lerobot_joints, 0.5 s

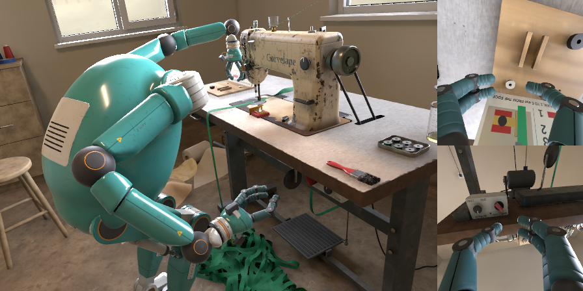R joints -43 3 29 108 5 64 -54, 94 -487 669, 97 -19 14, 19 98 0, 26, tips 0 -22 145, 12 21 147, -12 21 147. L joints 136 41 -81 58 100 -96 -54, 656 70 810, 1 0 -100, 19 98 0, 46, tips 0 33 131, 12 -30 131, -12 -30 130. Torso joints 229. Base. Camera -509 -930 1150, 65 65 -40, 67 -73 -11
{"right_j1.pos": -43.2, "right_j2.pos": 2.7, "right_j3.pos": 28.8, "right_j4.pos": 107.8, "right_j5.pos": 5.4, "right_j6.pos": 63.6, "right_j7.pos": -53.7, "right_grip.pos": 20, "right_thumb_x.pos": 0.0, "right_thumb_y.pos": -22.2, "right_thumb_z.pos": 145.5, "right_index_x.pos": 11.5, "right_index_y.pos": 20.6, "right_index_z.pos": 146.7, "right_middle_x.pos": -11.5, "right_middle_y.pos": 20.6, "right_middle_z.pos": 146.7, "left_j1.pos": 135.8, "left_j2.pos": 41.3, "left_j3.pos": -80.6, "left_j4.pos": 58.2, "left_j5.pos": 100.1, "left_j6.pos": -95.8, "left_j7.pos": -53.9, "left_grip.pos": 36, "left_thumb_x.pos": 0.0, "left_thumb_y.pos": 32.7, "left_thumb_z.pos": 130.9, "left_index_x.pos": 11.5, "left_index_y.pos": -30.2, "left_index_z.pos": 130.7, "left_middle_x.pos": -11.5, "left_middle_y.pos": -30.5, "left_middle_z.pos": 130.3, "t1.pos": 228.5, "forward.pos": 0.0, "left.pos": 0.0, "turn_left.pos": 0.0}

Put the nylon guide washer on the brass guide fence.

{"right_j1.pos": -43.1, "right_j2.pos": 2.8, "right_j3.pos": 28.8, "right_j4.pos": 107.7, "right_j5.pos": 5.4, "right_j6.pos": 63.7, "right_j7.pos": -53.7, "right_grip.pos": 21, "right_thumb_x.pos": 0.0, "right_thumb_y.pos": -22.3, "right_thumb_z.pos": 146.0, "right_index_x.pos": 11.5, "right_index_y.pos": 21.0, "right_index_z.pos": 146.8, "right_middle_x.pos": -11.5, "right_middle_y.pos": 21.0, "right_middle_z.pos": 146.8, "left_j1.pos": 136.0, "left_j2.pos": 37.3, "left_j3.pos": -80.9, "left_j4.pos": 48.7, "left_j5.pos": 99.2, "left_j6.pos": -97.0, "left_j7.pos": -58.7, "left_grip.pos": 37, "left_thumb_x.pos": 0.0, "left_thumb_y.pos": 32.3, "left_thumb_z.pos": 129.5, "left_index_x.pos": 11.5, "left_index_y.pos": -30.9, "left_index_z.pos": 130.8, "left_middle_x.pos": -11.5, "left_middle_y.pos": -31.2, "left_middle_z.pos": 130.3, "t1.pos": 228.5, "forward.pos": 0.1, "left.pos": -0.1, "turn_left.pos": 0.0}
